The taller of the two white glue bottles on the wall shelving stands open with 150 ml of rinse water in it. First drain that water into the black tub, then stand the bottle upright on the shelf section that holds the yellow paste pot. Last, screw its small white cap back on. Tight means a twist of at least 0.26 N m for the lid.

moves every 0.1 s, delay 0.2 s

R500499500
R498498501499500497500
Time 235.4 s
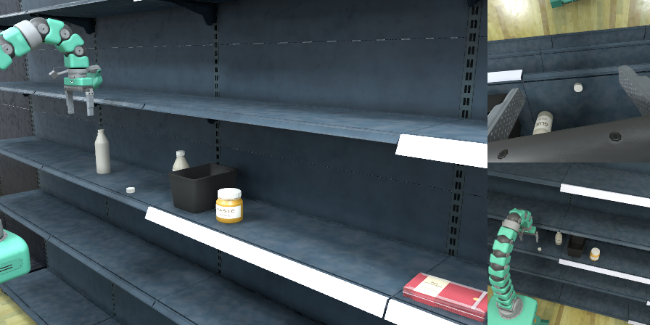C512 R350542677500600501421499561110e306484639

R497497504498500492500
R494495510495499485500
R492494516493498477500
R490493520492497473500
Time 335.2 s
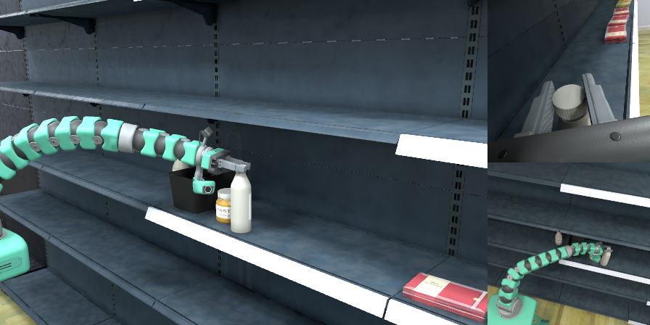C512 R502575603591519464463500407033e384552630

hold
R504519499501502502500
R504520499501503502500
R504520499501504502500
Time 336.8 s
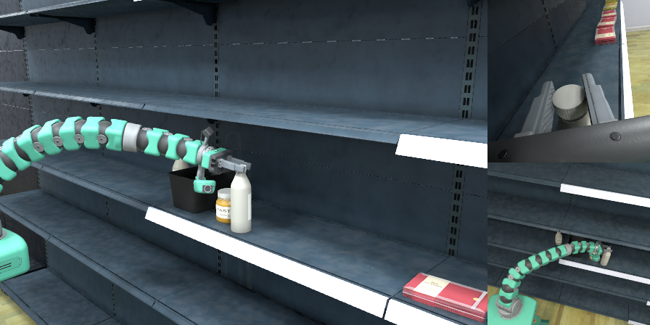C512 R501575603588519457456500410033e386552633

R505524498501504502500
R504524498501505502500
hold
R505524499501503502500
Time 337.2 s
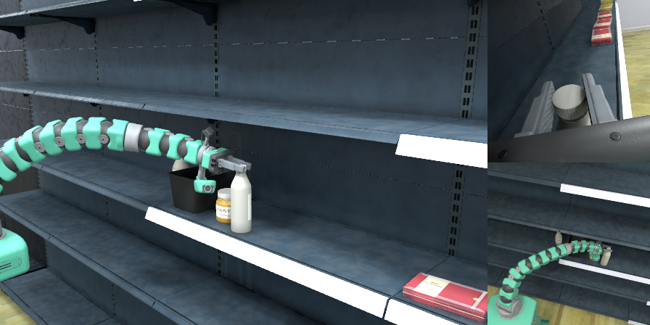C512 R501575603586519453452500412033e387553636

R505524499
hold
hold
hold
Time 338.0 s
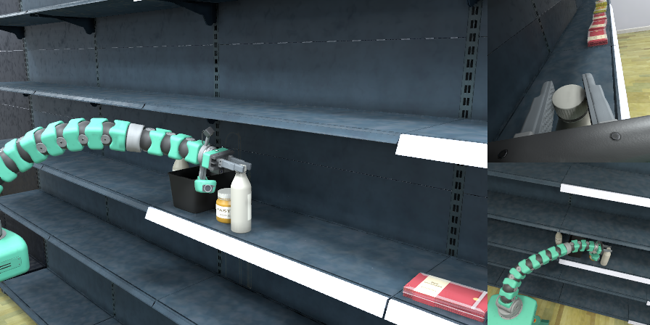C512 R501575602585518451450500413032e388553637

R505502499501501502540
R498493501500500500520
R492496502
R486497506
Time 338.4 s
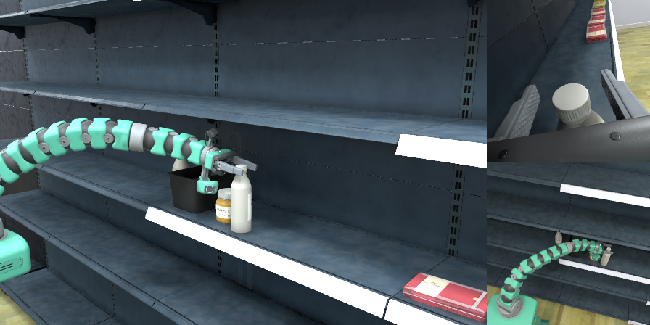C512 R503576603584521450449500414072e388552636

R476496513500501500500
R470498515
R473496515
R482498511
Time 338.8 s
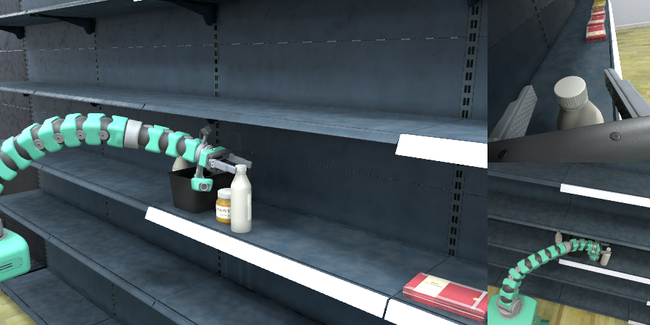C512 R496575606584521450449500414080e381546636

R491499504500500500500
hold
hold
hold
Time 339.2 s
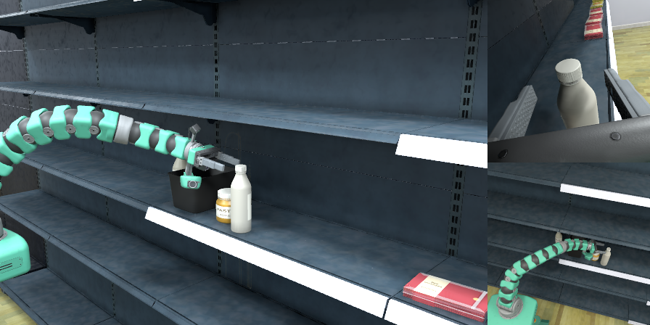C512 R489575611584521451449500414080e377543634

hold
hold
hold
hold
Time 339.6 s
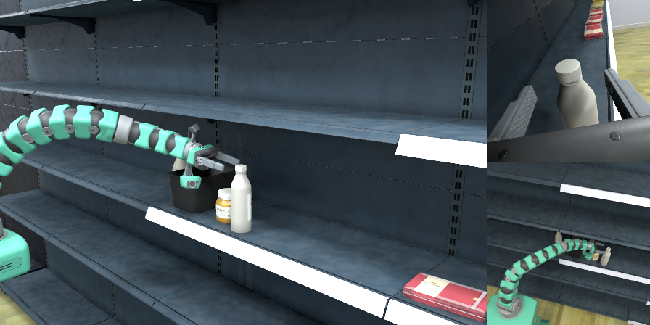C512 R489575610584521450449500414080e377543634

hold
hold
hold
hold
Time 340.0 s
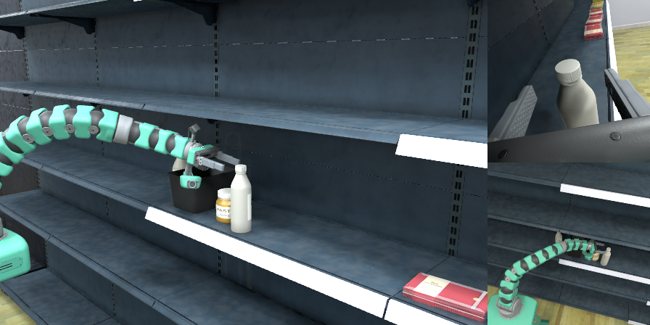C512 R489575611584521450449500414080e377543634

hold
hold
hold
hold
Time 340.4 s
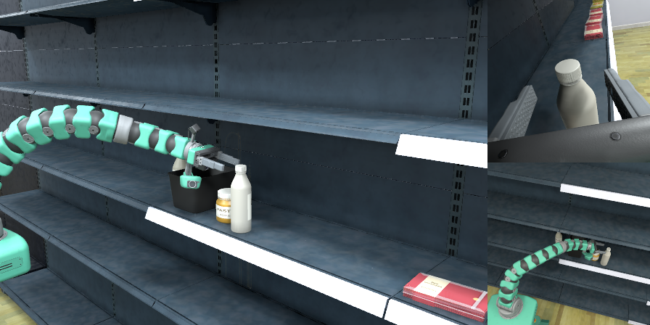C512 R489575610584521450449500414080e377543634

hold
hold
hold
hold
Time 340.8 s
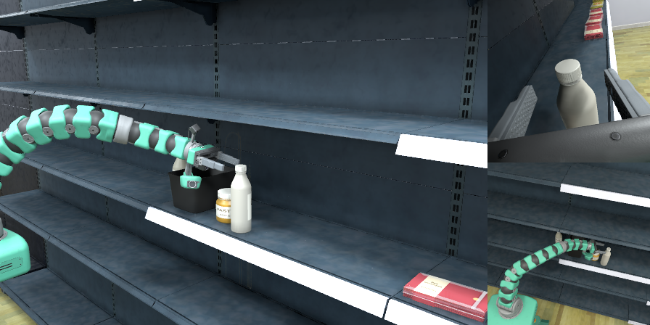C512 R489575610584521450449500414080e377543634

hold
hold
hold
hold
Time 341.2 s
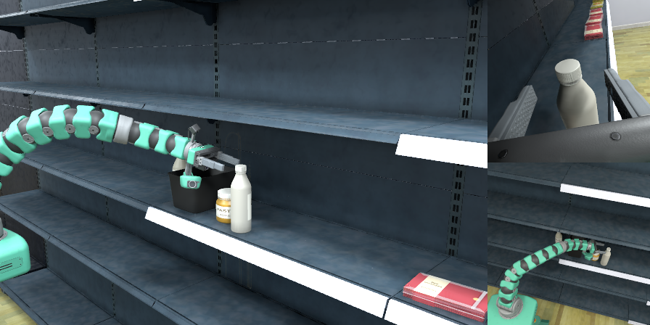C512 R489575610584521450449500414080e377543634

hold
hold
hold
hold
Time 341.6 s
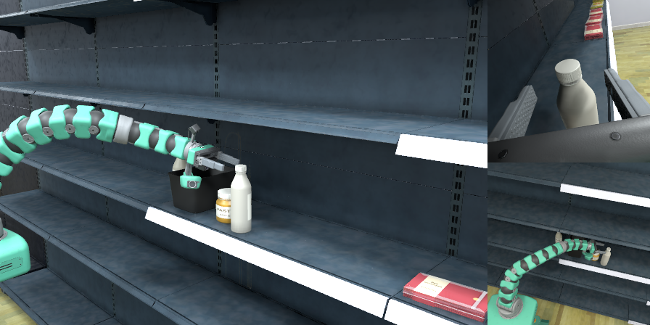C512 R489575610584521450449500414080e377543634

R493499497500499500500
R485498495500497500500
R475497492500494500500
R470497492500492501500
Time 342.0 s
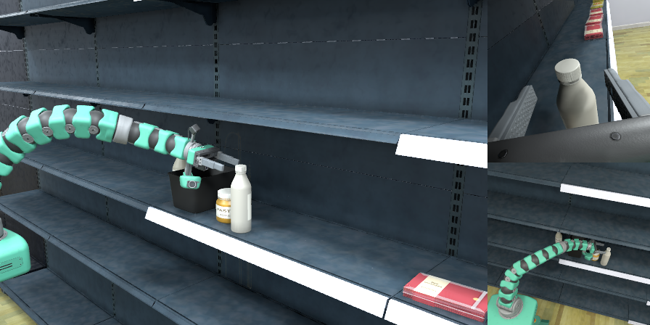C512 R487575610585521451450500413080e374541630

R472498494501493501500
R479499496501494500500e480497468
R489499499500496500500e488502480
R495499498
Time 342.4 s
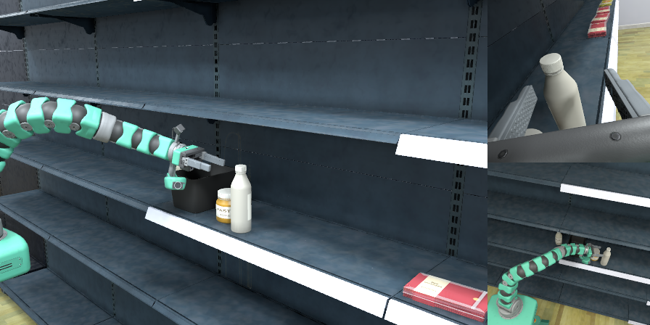C512 R476574608589521460459500409080e364536614

hold
hold
hold
hold
